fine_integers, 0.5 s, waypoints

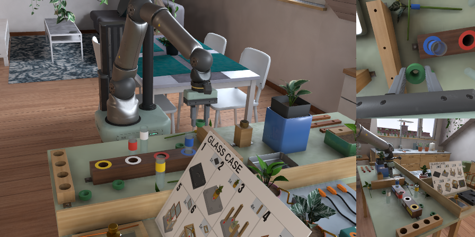R 512 168 141, 9 0 -100, -6 -100 0, 36. Camera 1649 -369 711, -85 34 -41, 35 93 4
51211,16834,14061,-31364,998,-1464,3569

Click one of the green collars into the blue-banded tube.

50327,11909,15445,-31399,1240,-1394,0
